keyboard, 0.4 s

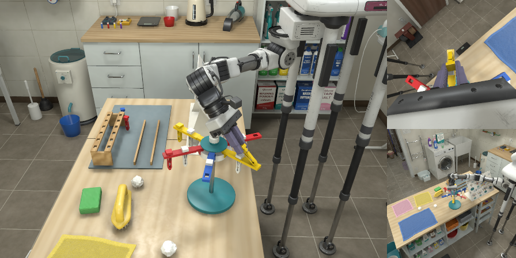R 133 606 787, 52 79 -32, -53 1 -85, 19. Base. Camera 1741, 0 57 82, 100 1 0

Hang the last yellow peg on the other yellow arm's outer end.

> a11 r4 w4 x19
